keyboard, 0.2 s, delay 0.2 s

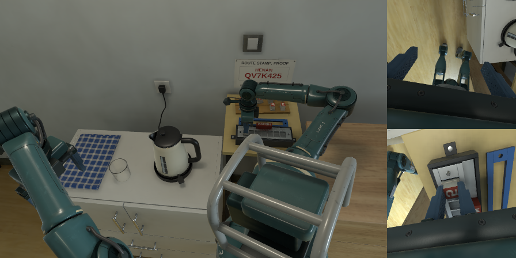R 154 856 769, 1 100 0, 13 0 99, 22. L -358 534 326, 0 100 0, 48 0 88, 110. Base. Camera 934, -6 74 67, 100 8 0

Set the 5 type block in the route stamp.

R> f5 x21
